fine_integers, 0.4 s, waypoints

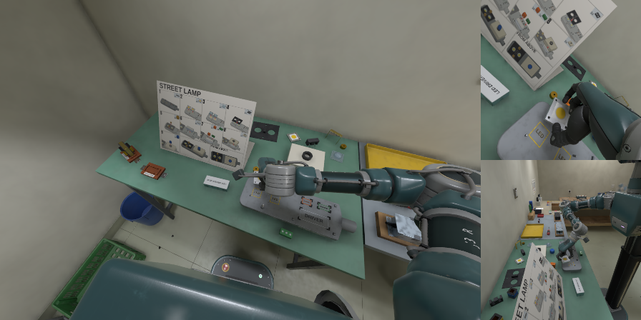R 425 -3 923, 1 6 -100, 99 15 1, 30, tips 16 16 111, 16 77 111, 6 45 63, -10 43 56, -22 42 51. Base. Camera 124 11 1461, 56 12 -82, 20 -98 0
42487,-301,92345,-20276,-23561,-736,2955,1587,1632,11077,1552,7723,11129,632,4450,6287,-1047,4326,5562,-2214,4220,5062,0,0,0

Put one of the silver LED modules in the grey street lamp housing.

38601,-125,91842,-23257,-20603,-875,1409,1702,3621,10550,1857,5836,10426,634,4456,6284,-1069,4358,5542,-2175,4216,5059,0,18,-4
